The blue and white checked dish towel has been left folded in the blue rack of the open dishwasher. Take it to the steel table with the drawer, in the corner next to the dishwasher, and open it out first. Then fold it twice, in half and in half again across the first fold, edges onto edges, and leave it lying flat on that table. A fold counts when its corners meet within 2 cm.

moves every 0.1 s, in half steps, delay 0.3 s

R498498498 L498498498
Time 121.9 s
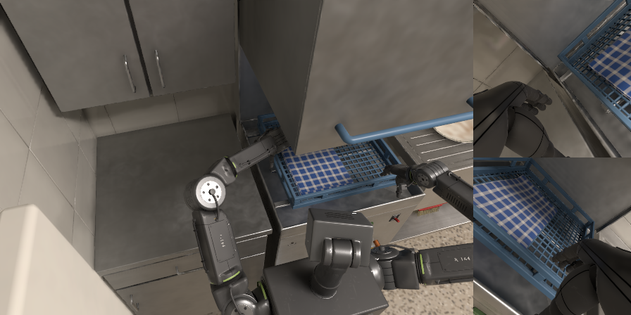C550 R636744423500600499475501597081t513490603i518589604m503590605r489590602l476588586e669691332 L526731449500600500525500403081t513510603i518411604m503410605r489410602l476412586e477682372

hold
R496502500500502504500e508514505
R494510501499502510500e515530510
R487520505498504520500e527556513
R477528512497504526500e534578524
R458532520497504532500e534592540
R437534528494500534500e532606558
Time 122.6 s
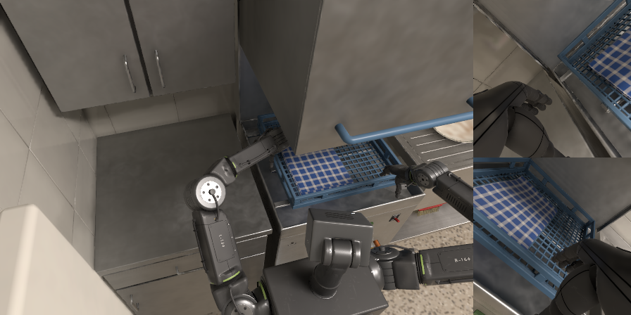C550 R635746424494600499476500597081t513490603i518589604m503590605r489590602l476588586e671696332 L526731449500600500525500403081t513510603i518411604m503410605r489410602l476412586e477682372

R414532535492494533500e524610581
R389524539491488529500e509602608
R369512542490484521500e495582628
R353498541491480513500e475558642
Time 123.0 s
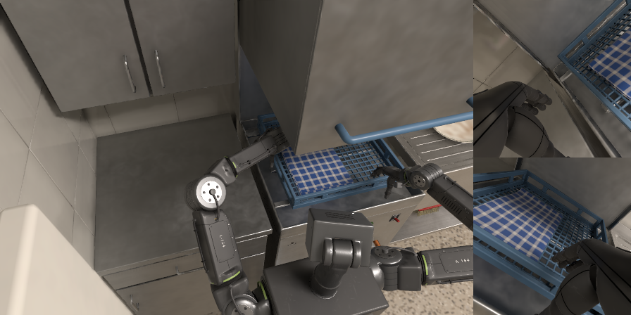C550 R625752428475597496477498597081t513490603i518589604m503590605r489590602l476588586e676713341 L526731449500600500525500403081t513510603i518411604m503410605r489410602l476412586e477682372

R347482536496478502500e458530648 Le502502502
R348470528501478492500e443500643
R361458520506480481500e432462630
R378450513511484473500e428438613
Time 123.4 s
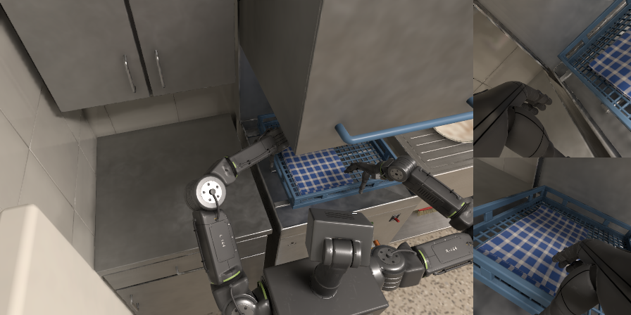C550 R601753436466593486466502594081t513490603i518589604m503590605r489590602l476588586e673725365 L526731449500600500525500403081t513510603i518411604m503410605r489410602l476412586e477683372

R400448510515490469500e428422589
R423448510517496468500e431414567
R443452508519500470500e439416546
R459458506519502474500e449428529
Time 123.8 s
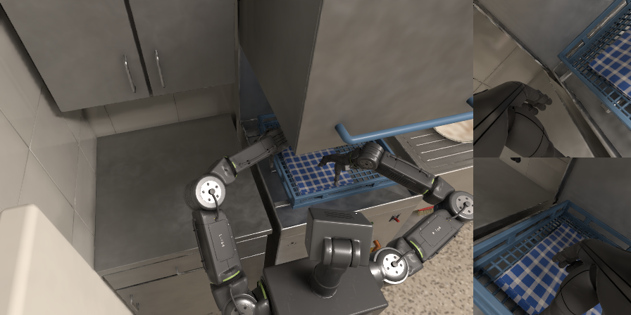C550 R579746439481597487457503590081t513490603i518589604m503590605r489590602l476588586e661717386 L526731449500600500525500403081t513510603i518411604m503410605r489410602l476412586e477683372

R474466503514504481500e462444516
R484478502509504489500e475464509
R494488499505502494500
hold
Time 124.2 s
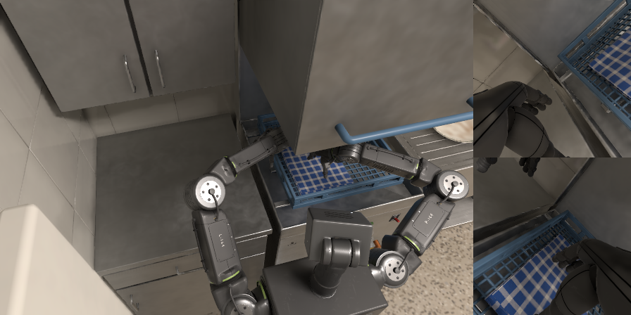C550 R571739441497600498458501591081t513490603i518589604m503590605r489590602l476588586e652704392 L526731449500600500525500403081t513510603i518411604m503410605r489410602l476412586e477683372

hold
R498498498
hold
R498500498 L498500496
R498508498e498510502 L498508496e502512502
